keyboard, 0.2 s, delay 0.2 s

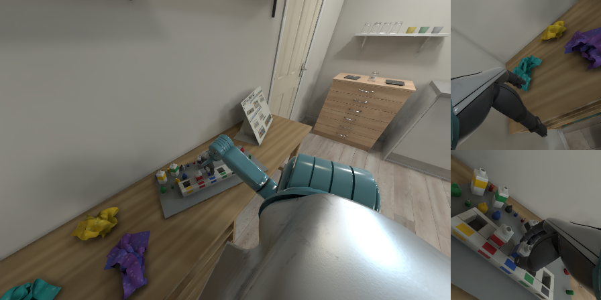R -76 511 504, 2 100 0, -50 1 87, 30, tips 14 24 124, 24 68 125, 6 69 125. L -352 456 -90, 5 100 -3, 86 -6 -50, 96, tips 15 12 123, 21 -106 124, 4 -106 125. Base. Head -60 38. Camera 1370, 0 61 79, 100 0 0

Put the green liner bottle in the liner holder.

R> r7 z9
